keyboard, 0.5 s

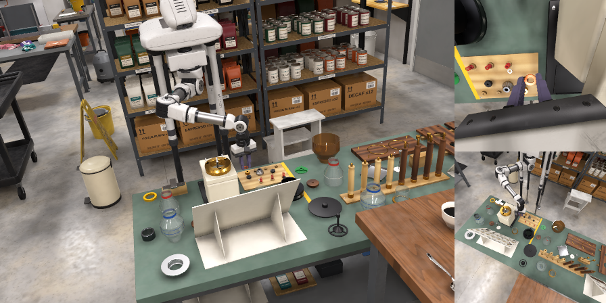R -31 996 1654, 0 100 1, -92 0 -39, 23. Base. Camera 1117, -6 48 88, 99 12 0

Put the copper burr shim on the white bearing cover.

> a44 r103 s38 x23
